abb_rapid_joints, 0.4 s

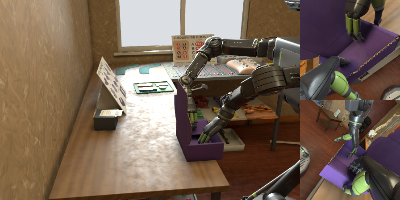R joints 91 34 -121 81 -33 39 99, 493 -93 821, 1 11 -99, -1 99 11, 47, tips 15 16 124, 21 78 125, 4 79 125, -13 78 121, -28 80 109. L joints 95 19 -126 110 52 -60 105, 421 49 789, -20 1 -98, -98 5 20, 96, tips 15 13 123, 21 -105 124, 4 -106 125, -13 -107 121, -28 -104 102. Torso joints 393. Base. Camera 802 1171 1447, -8 -93 -36, -100 9 -2
T_ROB_R: MoveAbsJ [91.3,34.4,-120.9,81.4,-33.0,38.5,99.2], vmax, fine, tool0;
T_ROB_R: g_MoveTo 46.8;
T_ROB_R: Set_thumb [15.1,16.3,124.2];
T_ROB_R: Set_index [21.3,77.6,125.4];
T_ROB_R: Set_middle [3.8,78.6,125.3];
T_ROB_R: Set_ring [-12.8,77.9,121.3];
T_ROB_R: Set_little [-27.6,79.7,109.3];
T_ROB_L: MoveAbsJ [94.9,19.4,-125.8,110.2,52.0,-59.9,104.9], vmax, fine, tool0;
T_ROB_L: g_MoveTo 96.0;
T_ROB_L: Set_thumb [15.2,12.6,122.8];
T_ROB_L: Set_index [21.2,-105.4,124.3];
T_ROB_L: Set_middle [4.2,-106.4,125.2];
T_ROB_L: Set_ring [-12.8,-106.6,121.3];
T_ROB_L: Set_little [-28.2,-104.2,102.3];
Set_torso [393.2];
Set_base [0.0,0.0,0.0];

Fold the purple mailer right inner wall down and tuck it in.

T_ROB_R: MoveAbsJ [92.3,33.6,-123.7,82.9,-35.7,34.9,100.7], vmax, fine, tool0;
T_ROB_R: g_MoveTo 41.2;
T_ROB_R: Set_thumb [15.1,21.3,124.2];
T_ROB_R: Set_index [21.3,76.8,125.4];
T_ROB_R: Set_middle [3.6,78.2,125.3];
T_ROB_R: Set_ring [-12.8,71.2,121.4];
T_ROB_R: Set_little [-27.6,73.5,109.3];
T_ROB_L: MoveAbsJ [94.2,19.5,-126.1,108.9,54.6,-58.4,102.8], vmax, fine, tool0;
T_ROB_L: Set_thumb [14.4,12.8,123.2];
T_ROB_L: Set_index [21.1,-104.7,124.9];
T_ROB_L: Set_middle [4.3,-106.0,126.5];
T_ROB_L: Set_ring [-13.5,-106.5,121.3];
T_ROB_L: Set_little [-27.6,-103.6,102.7];
Set_base [0.0,-0.1,0.0];
